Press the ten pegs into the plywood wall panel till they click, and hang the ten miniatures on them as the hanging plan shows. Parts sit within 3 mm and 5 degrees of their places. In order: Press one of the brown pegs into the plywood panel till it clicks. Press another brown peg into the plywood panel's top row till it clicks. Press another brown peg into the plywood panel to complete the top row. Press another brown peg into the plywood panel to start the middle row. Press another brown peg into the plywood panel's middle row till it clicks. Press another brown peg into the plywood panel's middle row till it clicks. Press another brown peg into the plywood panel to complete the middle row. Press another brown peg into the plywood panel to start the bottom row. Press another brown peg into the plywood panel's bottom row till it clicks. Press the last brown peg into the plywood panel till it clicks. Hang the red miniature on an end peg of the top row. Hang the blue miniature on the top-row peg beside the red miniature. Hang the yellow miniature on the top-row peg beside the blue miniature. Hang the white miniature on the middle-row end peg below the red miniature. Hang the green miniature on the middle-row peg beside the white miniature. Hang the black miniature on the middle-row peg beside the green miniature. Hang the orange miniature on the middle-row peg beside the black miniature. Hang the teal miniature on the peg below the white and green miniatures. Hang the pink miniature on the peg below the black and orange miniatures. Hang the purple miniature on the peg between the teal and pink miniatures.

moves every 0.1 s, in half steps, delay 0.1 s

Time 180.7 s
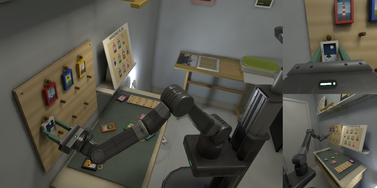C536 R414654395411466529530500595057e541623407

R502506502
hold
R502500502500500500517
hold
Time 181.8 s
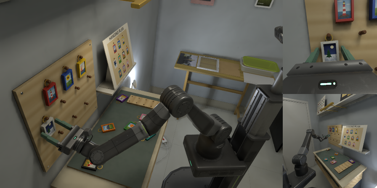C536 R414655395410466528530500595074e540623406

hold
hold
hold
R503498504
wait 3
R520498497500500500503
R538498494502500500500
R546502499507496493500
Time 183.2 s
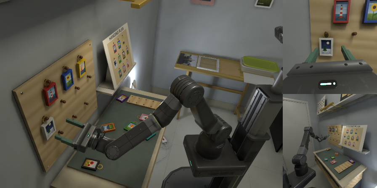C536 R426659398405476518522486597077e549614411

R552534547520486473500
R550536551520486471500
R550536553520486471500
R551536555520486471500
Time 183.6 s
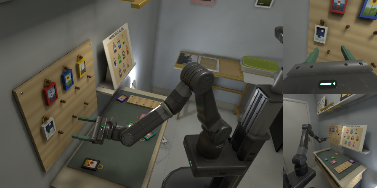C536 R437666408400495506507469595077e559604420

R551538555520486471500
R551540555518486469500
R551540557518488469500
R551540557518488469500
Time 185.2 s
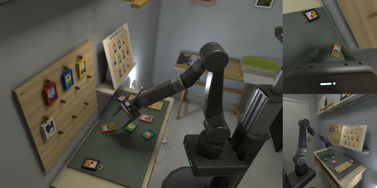C536 R478703456440580491435458563077e579592444

R543546554511494464500
R543546554511494464500
R543550554508494462500
R543552554507496463500
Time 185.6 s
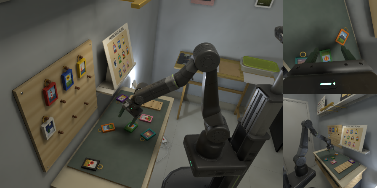C536 R487714468464593496422473557077e573595448

R540552553507496463500
R535550545507496467500
R528546536506498471500
R522540525503498477500
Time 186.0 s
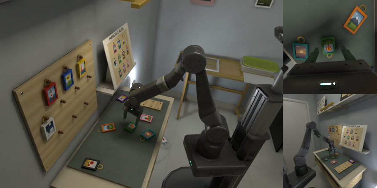C536 R495725479490599499416492553077e562600452

R514532514502498484500
R507524505
R502514502
R502506500500500500500
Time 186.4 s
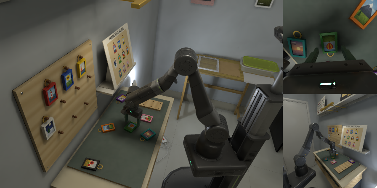C536 R497732482500600500415500552077e554604455

hold
hold
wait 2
R502498498
R501498496
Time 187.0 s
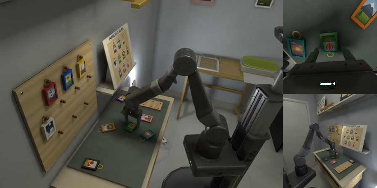C536 R497732482500600500415500552077e553605455

hold
hold
hold
R502512500
R502526498
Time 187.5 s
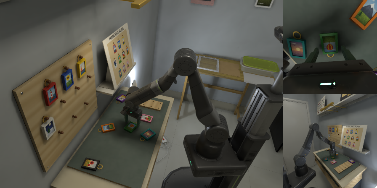C536 R497732481500600500415500553077e553605455

R502524498
R502512500
R504504499
hold
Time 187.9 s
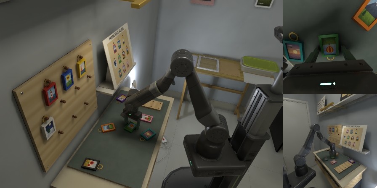C536 R497736481500600500415500552077e551607455

hold
R502498500500500500460
R502498500500500500460
R502500500500500500460
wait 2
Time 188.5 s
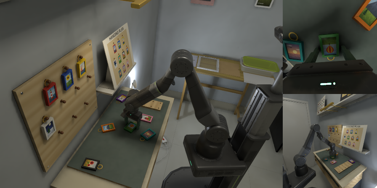C536 R497737481500600500415500552071e550607455

R502498500500500500460
R502498500500500500490
R502498498500500500490
R502498498500500500490
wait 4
R502498500
hold
hold
R502482498502498502500
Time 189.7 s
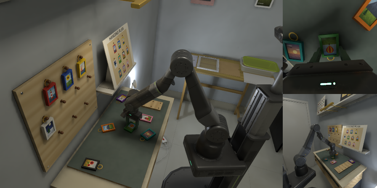C536 R497737481500600500415500552057e550607455

R499464496504496501500
R494454489510488502500
R485454482515482506500
R480452475519476505500
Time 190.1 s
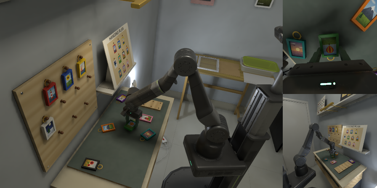C536 R496731480499600503413497549057e554604453

R477448471521472505500
R475450467523470507500
R473452468523470507500
R473454468523470507500
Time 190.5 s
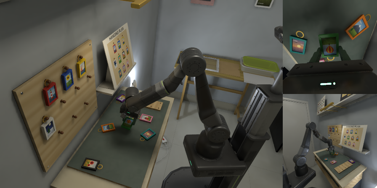C536 R491721474493598518405488530057e560600446

R473454468523470507500
R475456465523470507500
R473458466526472508500
R473458468526472508500
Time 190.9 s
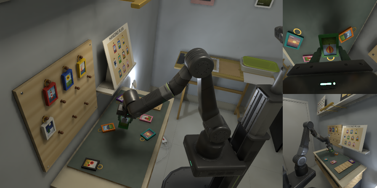C536 R485711467483593532402481505057e565598440

R473458468526472508500
R473458468524472509500
R471458466524472509500
R471458466526474510500
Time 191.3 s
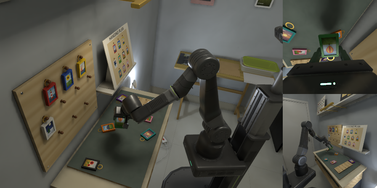C536 R479702460470585544405476481057e568597436

R469458466526474510500
R469458466526472510500
R469456466526472512500
R468456464524474513500
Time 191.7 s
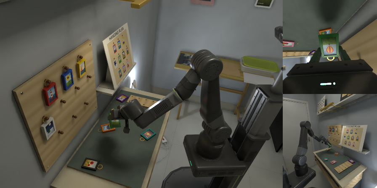C536 R472693453455573552413476458057e570596433

R468456464524474513500
R466456463524474515500
R464454463524474515500
R462452461525476517500
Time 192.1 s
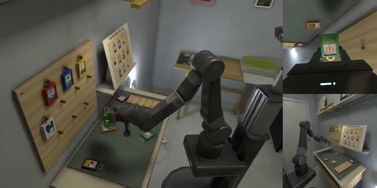C536 R464684445438558553425478437057e571596431

R460452462525476517500
R460452460525476517500
R458450460525474518500
R455448458525474518500
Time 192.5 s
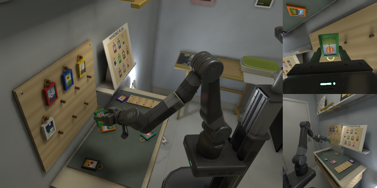C536 R455674436424540550440484422057e569597430

R453446458523476519500
R447444455523478521500
R445446456524478523500
R443450460521480521500
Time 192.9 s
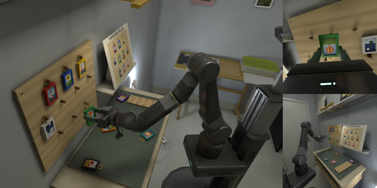C536 R445663427411521542456492411057e565599430

R447454468517482520500
R451466481512488514500
R459478494510492511500
R472488500
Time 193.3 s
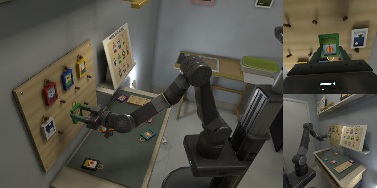C536 R433654420405504532468499405057e559602430

R484494504
R494496503500500502500
R500498502
hold
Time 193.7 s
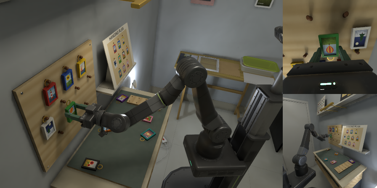C536 R428653420405500530470501405057e556604431

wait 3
R502498502
hold
hold
R489498506
R475498510
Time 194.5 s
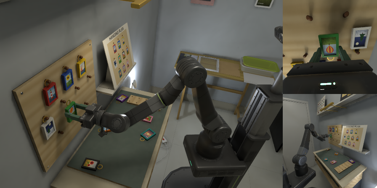C536 R428653420405500531469501405057e555604431

R471500510498498498500
R477498510
R487500508500500500500
R492502503
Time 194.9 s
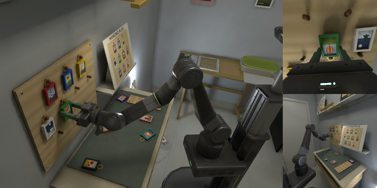C536 R423653422405501530470500405057e552606431

R498504500
R500506502
R502504502
R502502502500500500517
